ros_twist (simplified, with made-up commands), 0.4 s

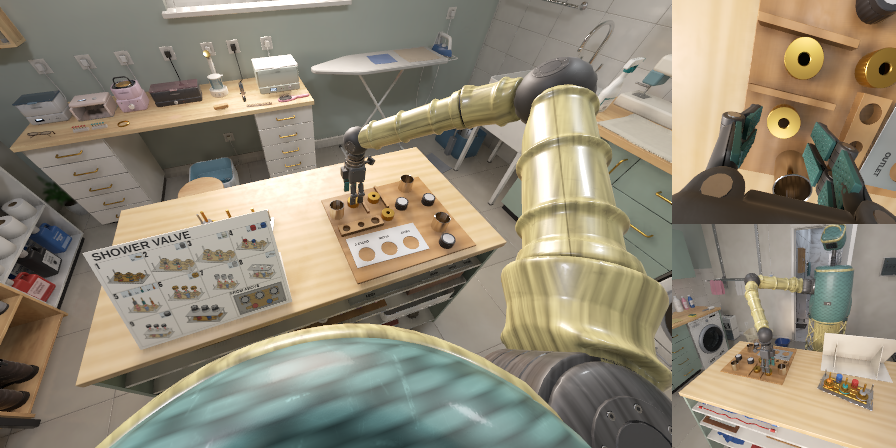R 802 -284 928, -1 0 -100, -100 0 1, 65. Base. Head -16 50. Camera 124 -22 1614, 61 -17 -77, -27 -96 0

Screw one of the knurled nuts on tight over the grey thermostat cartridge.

twist: {linear: {x: 0.002, y: -0.004, z: -0.049}, angular: {x: 0.00, y: 0.00, z: 0.00}}
gripper: {position: 0.065}
cmd_vel: {linear: {x: 0.000, y: 0.000}, angular: {z: 0.000}}
head: {pan: 0.00, tilt: 0.00}
